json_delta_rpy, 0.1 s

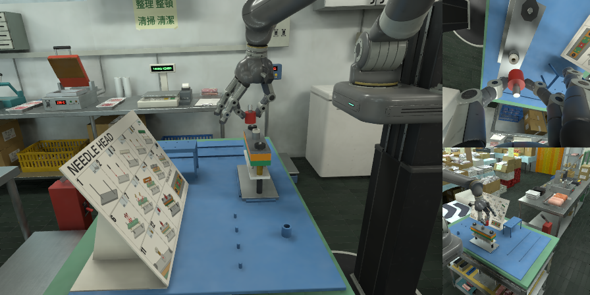R 454 28 247, 7 -20 -98, 96 28 1, 29, tips 0 -27 175, 30 99 175, 0 25 178, -30 99 175. Base. Camera 541 902 458, 1 -94 -35, -100 0 -3

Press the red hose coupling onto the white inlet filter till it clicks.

{"arm": {"position": {"x": -2.0, "y": 1.2, "z": 0.1}, "grip": 0.09}}
